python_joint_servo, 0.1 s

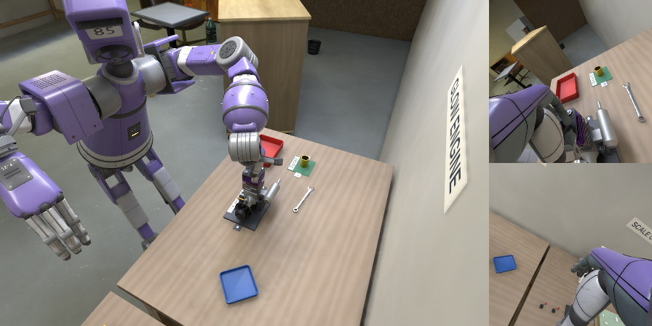R joints 29 113 21 105 105 -72 23, 447 -381 385, 0 0 -100, 100 0 0, 96, tips 15 -12 123, 21 106 124, 4 106 125, -13 107 122. L joints 135 5 -126 71 116 -104 170, 513 95 160, 1 -1 -100, 46 -89 1, 5, tips 17 -33 106, 18 -61 108, 6 -44 72, -10 -40 65. Torso joints 441. Base. Camera 876 -425 796, -46 58 -68, 79 61 -1
right.servo_j([0.499, 1.964, 0.362, 1.829, 1.835, -1.251, 0.398])
right.gripper.move(0.096)
right.move_thumb(0.015, -0.012, 0.123)
right.move_index(0.021, 0.106, 0.124)
right.move_middle(0.004, 0.106, 0.125)
right.move_ring(-0.013, 0.107, 0.122)
left.servo_j([2.363, 0.095, -2.191, 1.242, 2.028, -1.811, 2.973])
left.gripper.move(0.005)
left.move_thumb(0.017, -0.033, 0.106)
left.move_index(0.018, -0.061, 0.108)
left.move_middle(0.006, -0.044, 0.072)
left.move_ring(-0.010, -0.040, 0.065)
torso.move(0.441)
base.move(0.000, 0.000, 0.000)

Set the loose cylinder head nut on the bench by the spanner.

left.servo_j([2.363, 0.094, -2.191, 1.242, 2.027, -1.811, 2.974])
left.gripper.move(0.004)
left.move_thumb(0.017, -0.034, 0.106)
left.move_index(0.018, -0.060, 0.108)
left.move_middle(0.006, -0.044, 0.074)
left.move_ring(-0.010, -0.040, 0.066)
